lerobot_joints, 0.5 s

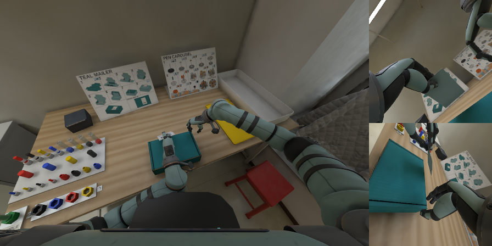R joints 48 37 -52 93 89 -67 -2, 463 -53 128, 0 0 -100, 31 95 0, 26, tips 13 20 104, 18 58 105, 3 58 105. L joints 5 12 -57 110 -59 -93 108, 394 83 182, 82 28 -50, -47 -16 -87, 0, tips 13 -33 104, 18 -41 105, 4 -41 103. Torso joints 340. Base. Head 0 49. Camera 90 -1 664, 62 0 -78, 0 -100 0
{"right_j1.pos": 48.2, "right_j2.pos": 37.0, "right_j3.pos": -52.3, "right_j4.pos": 92.8, "right_j5.pos": 89.2, "right_j6.pos": -67.4, "right_j7.pos": -2.3, "right_grip.pos": 32, "right_thumb_x.pos": 12.6, "right_thumb_y.pos": 19.8, "right_thumb_z.pos": 104.4, "right_index_x.pos": 17.7, "right_index_y.pos": 58.4, "right_index_z.pos": 105.0, "right_middle_x.pos": 3.3, "right_middle_y.pos": 58.1, "right_middle_z.pos": 104.9, "left_j1.pos": 4.7, "left_j2.pos": 11.6, "left_j3.pos": -56.6, "left_j4.pos": 109.7, "left_j5.pos": -58.8, "left_j6.pos": -92.6, "left_j7.pos": 107.8, "left_grip.pos": 0, "left_thumb_x.pos": 13.0, "left_thumb_y.pos": -33.3, "left_thumb_z.pos": 103.6, "left_index_x.pos": 17.8, "left_index_y.pos": -41.4, "left_index_z.pos": 105.2, "left_middle_x.pos": 3.7, "left_middle_y.pos": -41.2, "left_middle_z.pos": 103.0, "t1.pos": 340.0, "forward.pos": 0.0, "left.pos": 0.0, "turn_left.pos": 0.0, "pan.pos": 0.1, "tilt.pos": 49.3}

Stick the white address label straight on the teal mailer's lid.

{"right_j1.pos": 48.1, "right_j2.pos": 36.4, "right_j3.pos": -52.7, "right_j4.pos": 92.6, "right_j5.pos": 88.3, "right_j6.pos": -67.1, "right_j7.pos": -2.1, "right_grip.pos": 32, "right_thumb_x.pos": 12.8, "right_thumb_y.pos": 19.3, "right_thumb_z.pos": 104.2, "right_index_x.pos": 17.6, "right_index_y.pos": 58.5, "right_index_z.pos": 105.0, "right_middle_x.pos": 3.3, "right_middle_y.pos": 58.3, "right_middle_z.pos": 105.0, "left_j1.pos": 1.9, "left_j2.pos": 7.9, "left_j3.pos": -61.9, "left_j4.pos": 100.7, "left_j5.pos": -64.1, "left_j6.pos": -95.8, "left_j7.pos": 116.4, "left_grip.pos": 0, "left_thumb_x.pos": 14.4, "left_thumb_y.pos": -46.9, "left_thumb_z.pos": 98.2, "left_index_x.pos": 16.8, "left_index_y.pos": -32.5, "left_index_z.pos": 101.2, "left_middle_x.pos": 4.0, "left_middle_y.pos": -35.8, "left_middle_z.pos": 99.6, "t1.pos": 340.2, "forward.pos": 0.0, "left.pos": 0.1, "turn_left.pos": 0.0, "pan.pos": 0.0, "tilt.pos": 49.3}
